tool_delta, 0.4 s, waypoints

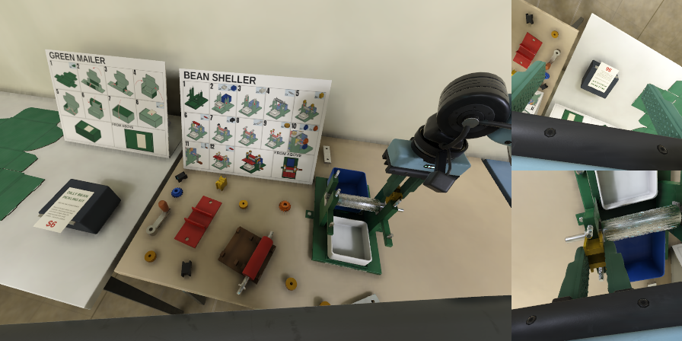R 299 378 256, 0 100 -1, -98 1 21, 18. L -400 111 97, 0 100 0, -100 0 -5, 110. Base. Head -3 50. Camera 1343, 0 77 64, 100 0 0

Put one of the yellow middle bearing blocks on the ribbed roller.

R500500536499499500482 L499499500500500500500 B500500500 E501499
